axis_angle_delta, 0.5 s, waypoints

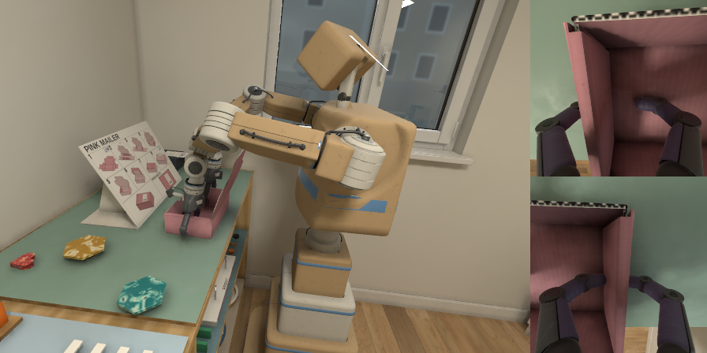R 447 -105 30, 9 0 -100, -4 -100 0, 20, tips 0 -24 130, 0 12 130. L 452 98 14, 9 5 -99, -2 -100 -5, 44, tips 0 31 130, 0 -30 131. Base. Camera 181 823 530, 5 -93 -37, -99 -9 8

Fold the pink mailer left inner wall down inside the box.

right position: 0.0 -0.2 -0.1; rotation: -1.00 -0.03 -0.03 0.3; gripper: 0.0; thumb: 0.0 2.4 -1.0; index: 0.0 -2.9 -2.1
left position: -0.2 0.3 -1.0; rotation: 1.00 0.08 -0.02 1.7; gripper: 4.9; thumb: 0.0 0.5 0.7; index: 0.0 0.0 0.0
base: 0.0 0.0 0.0
